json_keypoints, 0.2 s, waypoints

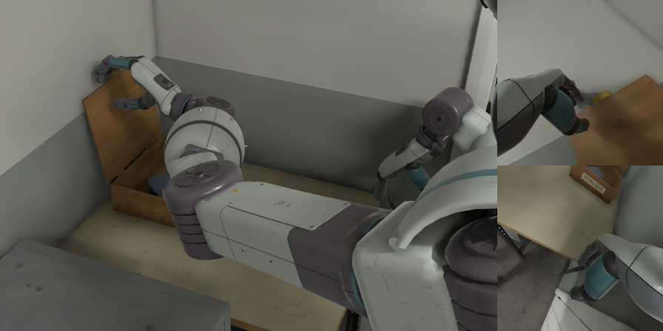R 326 -509 863, -30 -2 -95, 95 5 -30, 59, tips 21 18 153, 30 98 154, 6 98 155. L 943 -281 1087, 90 12 -43, -43 -5 -90, 44, tips 22 -26 153, 30 -91 155, 6 -91 155. Base. Camera 8 703 1772, 43 -71 -55, -85 -52 1
{"right": {"points": [362.0, -506.4, 977.0, 288.2, -511.0, 874.5, 363.9, -506.9, 850.6], "thumb": [21.4, 18.1, 153.3], "index": [29.6, 97.9, 154.3], "middle": [5.9, 97.9, 154.9]}, "left": {"points": [835.6, -295.8, 1139.0, 929.3, -283.1, 1058.4, 956.8, -279.9, 1116.6], "thumb": [21.6, -25.7, 153.2], "index": [29.9, -90.5, 154.7], "middle": [5.7, -90.7, 154.6]}, "base": [0.0, 0.0, 0.000]}

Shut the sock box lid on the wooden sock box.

{"right": {"points": [361.9, -506.5, 976.9, 288.1, -511.0, 874.4, 363.9, -506.8, 850.5], "thumb": [21.5, 17.9, 153.6], "middle": [5.9, 97.5, 154.9]}, "left": {"points": [836.0, -295.8, 1137.7, 930.3, -282.5, 1058.0, 957.1, -278.9, 1116.0], "thumb": [21.3, -25.1, 153.1], "index": [29.9, -90.0, 154.7]}}
